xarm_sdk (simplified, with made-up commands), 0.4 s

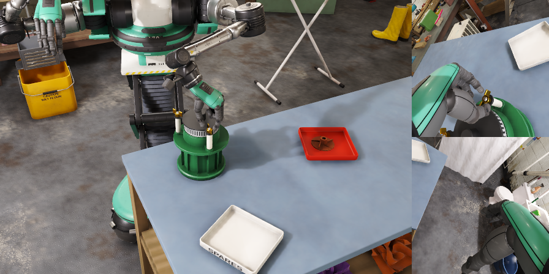R 362 -283 1241, 1 -1 -100, 100 0 1, 96, tips 15 -12 123, 21 106 124, 4 106 125, -13 107 122, -28 104 102. L 577 143 1045, 0 0 -100, -49 -87 0, 12, tips 15 -28 124, 16 -66 126, 7 -44 74, -10 -40 66, -21 -39 59. Base. Camera 1574 -8 1782, -78 11 -61, 13 99 1
right.set_servo_cartesian([361.9, -283.0, 1240.5, 179.7, 0.5, 90.0])
right.set_gripper_position(850)
right.move_thumb(14.9, -12.0, 123.1)
right.move_index(21.1, 105.6, 124.2)
right.move_middle(3.9, 106.3, 125.3)
right.move_ring(-12.6, 106.7, 121.6)
right.move_little(-28.1, 104.4, 102.2)
left.set_servo_cartesian([576.6, 143.1, 1045.5, -179.9, 0.0, -29.6])
left.set_gripper_position(109)
left.move_thumb(15.3, -27.5, 124.5)
left.move_index(15.6, -66.1, 125.8)
left.move_middle(6.5, -43.5, 74.2)
left.move_ring(-10.0, -40.1, 65.7)
left.move_little(-21.1, -39.4, 59.3)
base.move(0.0, 0.0, 0.0)

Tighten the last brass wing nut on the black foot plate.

right.set_servo_cartesian([362.0, -283.0, 1240.5, 179.7, 0.5, 90.0])
left.set_servo_cartesian([575.9, 143.1, 1037.2, -179.9, 0.1, -38.3])
left.set_gripper_position(41)
left.move_thumb(15.3, -31.8, 123.1)
left.move_index(15.2, -61.3, 124.9)
left.move_middle(5.9, -43.5, 73.0)
left.move_ring(-10.1, -40.1, 65.6)
left.move_little(-20.9, -39.4, 58.3)
base.move(-0.1, -0.1, 0.0)
